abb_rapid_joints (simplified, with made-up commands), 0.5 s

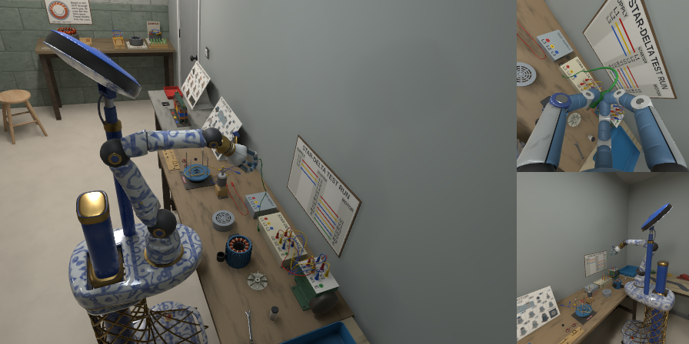R joints 21 -30 17 119 22 44 47, 443 51 503, 74 9 -67, 37 -88 30, 4, tips 0 -13 145, 6 6 143, -5 6 143. Torso joints 584. Base. Camera -59 -966 1302, 37 71 -59, 92 -39 11
MoveAbsJ [20.9,-29.8,16.8,118.6,22.4,43.6,47.2], v10, fine, tool0;
g_MoveTo 4.0;
Set_thumb [0.0,-13.1,145.1];
Set_index [5.9,6.3,142.9];
Set_middle [-5.0,6.5,142.7];
Set_torso [584.4];
Set_base [0.0,0.0,0.0];

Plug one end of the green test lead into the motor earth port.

MoveAbsJ [26.1,-24.7,11.8,93.4,21.5,67.5,58.9], v300, fine, tool0;
g_MoveTo 14.0;
Set_thumb [0.0,8.9,131.7];
Set_index [-15.7,-8.7,124.0];
Set_middle [15.9,-8.7,124.5];
Set_base [0.0,-0.1,0.0];
